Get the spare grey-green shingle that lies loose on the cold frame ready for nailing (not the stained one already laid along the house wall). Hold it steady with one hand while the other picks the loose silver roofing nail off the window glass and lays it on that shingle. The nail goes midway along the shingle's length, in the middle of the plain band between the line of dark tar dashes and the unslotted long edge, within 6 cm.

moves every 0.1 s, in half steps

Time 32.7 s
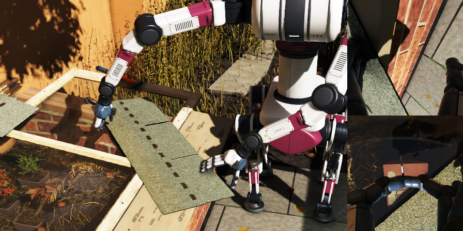C527 R401745709470593519527489596000t500491628i523583642m500503630r477584642e467630685 L529780649437577510577564492126t500576645i523426646m500426647r477426647e629689627

hold
hold
hold
hold
Lm500505502
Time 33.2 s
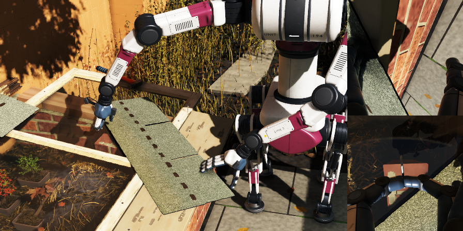C527 R401745709470593519527489596000t500491628i523583642m500503630r477584642e467630685 L529780649437577511577564492126t500576645i523426647m500426647r477426647e629689627

Lr500506502
R503502497 Li500506502
R519500491m500497500
R538500481m500498500
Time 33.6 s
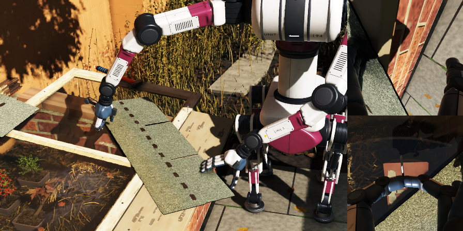C527 R403745708470593519527489596000t500491628i523583642m500503630r477584642e467628684 L529780649437577511577564492126t500576645i523426647m500426647r477426647e629689627

R557500472504500499500i500501500r500501500 Lr500506502
R571502467508500500500i500502499
R585504463510500503500r500501499 Li500506501
R593508463508500502500
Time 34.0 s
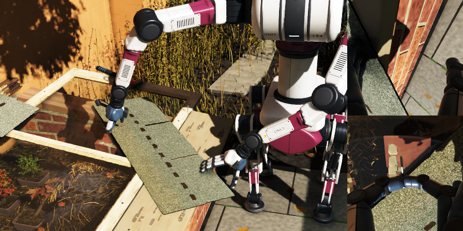C527 R417746701469592523527486595000t500491629i523585642m500503631r477585642e469622673 L529780649437577511577564492126t500576645i523426647m500426647r477426646e629689627

R595514461m500498499
R593522461502500501500t500504497i500499500m500497499r500500501
R584532465t500503498i500501500m500498500r500501500e521514454
R572538472498500499500i500502499r500501500e518526463 Li500505503
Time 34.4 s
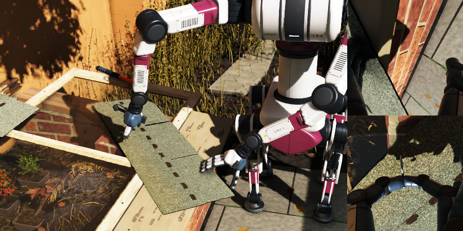C527 R436749693467591524527484595000t500491629i523585641m500503631r477586642e473621662 L529780649437577510577563492126t500576645i523426646m500426647r477426646e629689628

R551542479r500501499e515532475
R535540485i500501499r500502499e510534484
R519534491e506530491
R510526494e505522497 Li500506502
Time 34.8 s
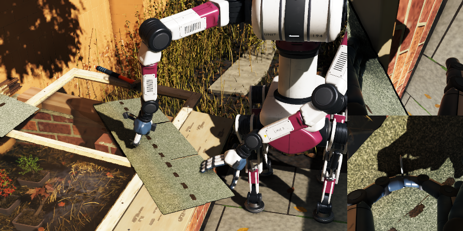C527 R444757690467592524527485595000t500491629i523587640m500503631r477587640e476628657 L529780649437577511577563492126t500576645i523426647m500426647r477426646e629689627

R505520497e504518499 Lm500506502
R502516501e502514501
Re500510500
R500508500t500504497i500499501m500497499
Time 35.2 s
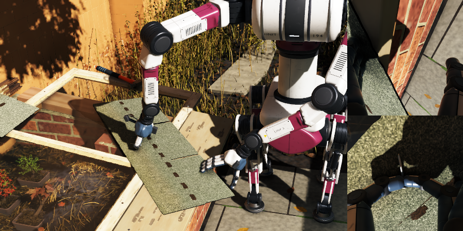C527 R445760689468592523527485595000t500490629i523587640m500504631r477588640e477630657 L529780649437577511577563492126t500576645i523426647m500426646r477426646e628689627

Ri500498501m500496499r500499501
hold
Ri500500501r500500499
Ri500502499r500502498
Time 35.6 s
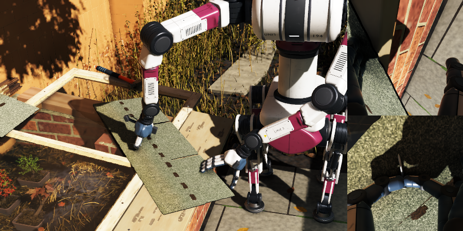C527 R445760689468592523527485595000t500490628i523586641m500504630r477588640e477630657 L529780649437577511577563492126t500576645i523426647m500426646r477426646e629689627

Ri500502499r500501499
Rr500499500
Rr500499501
hold
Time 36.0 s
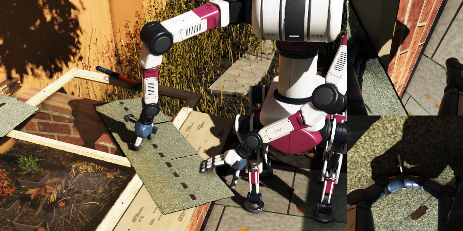C527 R445760689468592523527485595000t500490628i523587640m500504630r477589639e477630657 L529780649437577511577563492126t500576645i523426647m500426646r477426646e629689627

Lr500505503
hold
hold
Lr500506502
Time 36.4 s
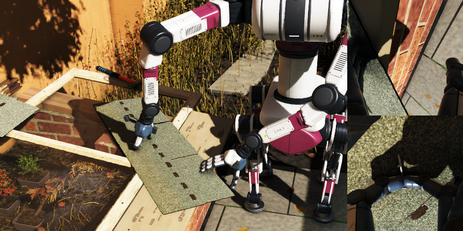C527 R445760689468592523527485595000t500490628i523587640m500504630r477589640e477630657 L529780649437577510577564492126t500576645i523426647m500426646r477426647e629689627

hold
Lm500505503
hold
hold
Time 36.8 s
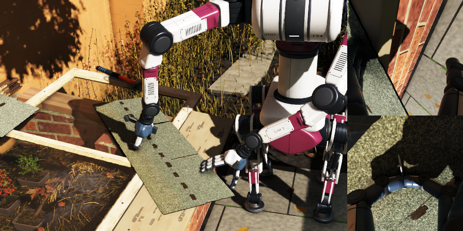C527 R445760689468592523527485595000t500490628i523587640m500504630r477589640e477630657 L529780649437577510577564492126t500576645i523426647m500426647r477426647e629689627

hold
Lm500506502
hold
Lm500506501
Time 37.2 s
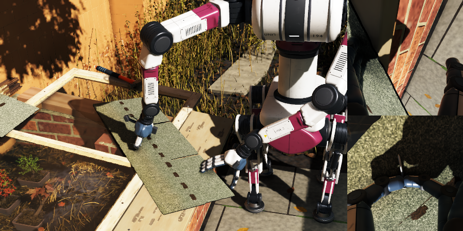C527 R445760689468592523527485595000t500490628i523587640m500504630r477589640e477630657 L529780649437577510577564492126t500576645i523426647m500426647r477426647e629689627

hold
Lr500506501
hold
hold
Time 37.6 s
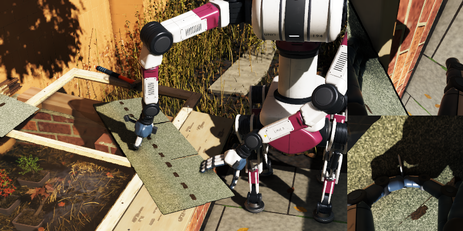C527 R445760689468592523527485595000t500490628i523587640m500504630r477589640e477630657 L529780649437577510577563492126t500576645i523426647m500426646r477426646e629689627

hold
hold
hold
Lr500506503
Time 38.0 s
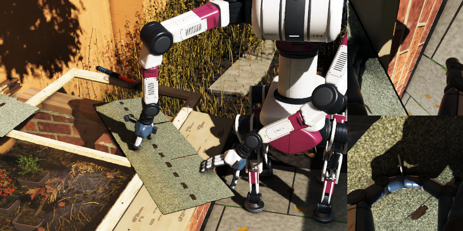C527 R445760689468592523527485595000t500490628i523587640m500504630r477589640e477630657 L529780649437577511577563492126t500576645i523426647m500426646r477426646e628689627

hold
Lr500506503
hold
hold
